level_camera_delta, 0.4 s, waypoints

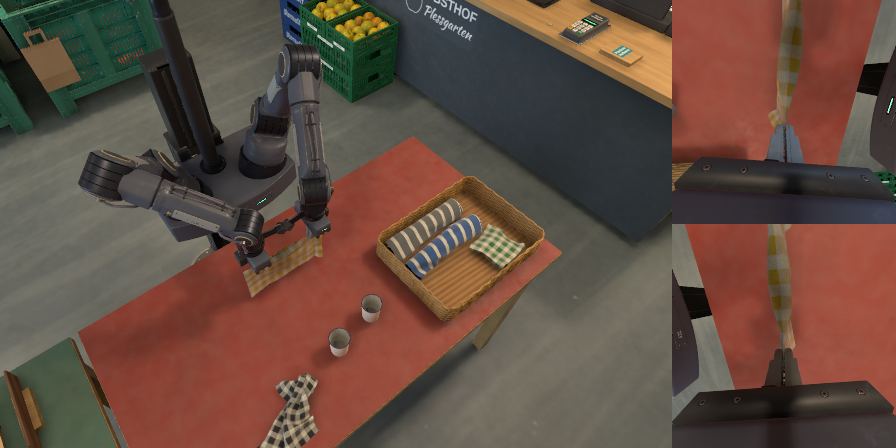R -236 1062 639, -9 99 12, 59 15 -79, 2. L -83 1062 751, -9 99 12, -59 -15 79, 2. Base. Camera 1216, -1 80 59, 100 1 0

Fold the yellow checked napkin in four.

R507517490508500506501 L507516490508500506501 B500500500
